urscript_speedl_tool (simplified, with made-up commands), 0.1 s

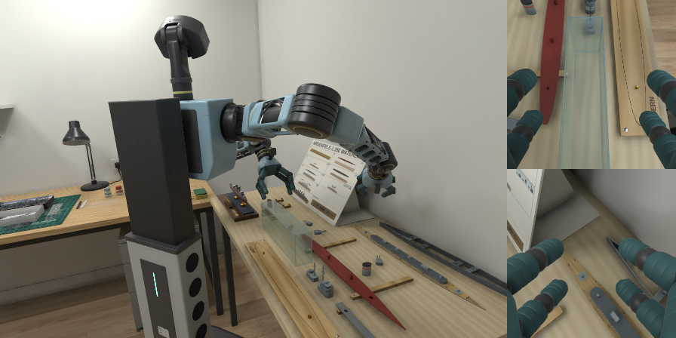R 383 348 930, 24 66 71, 95 1 -32, 40, tips 19 -28 131, 19 28 131, -19 28 131, -19 -28 131. L 63 347 959, 23 67 -71, -95 0 -31, 81, tips 19 49 131, 19 -48 131, -19 -49 131, -19 48 131. Base. Camera 537, -2 27 96, 100 6 0

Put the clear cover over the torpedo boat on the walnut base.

right: speedl(in_tool([0.002, 0.011, -0.003, 0.00, 0.00, 0.00]), a=5)
right: rq_move(164)
right: set_thumb([0.000, 0.000, 0.000])
right: set_index([0.000, 0.000, 0.000])
right: set_middle([0.000, 0.000, 0.000])
right: set_ring([0.000, 0.000, 0.000])
left: speedl(in_tool([0.000, 0.000, 0.000, 0.00, 0.00, 0.00]), a=5)
left: rq_move(70)
left: set_thumb([0.000, 0.000, 0.000])
left: set_index([0.000, 0.000, 0.000])
left: set_middle([0.000, 0.000, 0.000])
left: set_ring([0.000, 0.000, 0.000])
set_base([0.000, 0.000, 0.00])
